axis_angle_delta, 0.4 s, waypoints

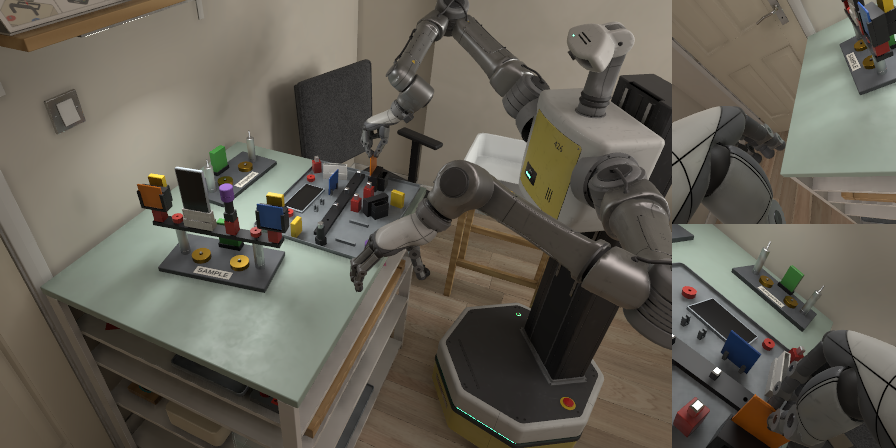R 507 -321 126, 4 3 -100, 91 -42 3, 0, tips 17 44 134, 25 59 136, 7 58 135, -11 47 60. L 604 339 233, 0 0 -100, -100 0 0, 104, tips 9 10 133, 25 -112 135, 6 -113 135, -11 -113 131. Base. Camera 785 998 872, -9 -79 -61, -99 12 0

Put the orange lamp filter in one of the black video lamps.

right position: 0.0 0.1 -0.6; thumb: -0.1 1.6 -0.6; index: -0.1 -0.8 -0.3; middle: -0.1 -0.8 -0.4; ring: 0.0 0.0 0.0
left position: 0.0 0.0 0.0
base: 0.0 0.0 0.0
